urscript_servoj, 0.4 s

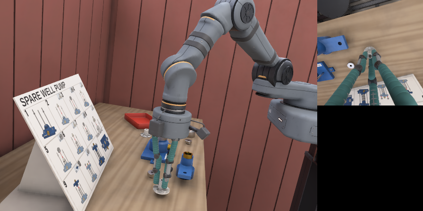R joints -22 -22 51 94 -10 41 3, 500 341 45, 0 0 -100, -50 87 0, 17. Torso joints 801. Base. Camera 461 1018 410, 11 -97 -23, -98 -14 13
servoj([-0.3862, -0.3757, 0.8946, 1.6383, -0.1778, 0.7077, 0.0526])
rq_move(221)
set_torso([0.801])
set_base([0.000, 0.000, 0.0000])

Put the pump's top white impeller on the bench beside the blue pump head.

servoj([-0.3858, -0.3762, 0.9248, 1.6354, -0.1696, 0.6761, 0.0613])
rq_move(230)
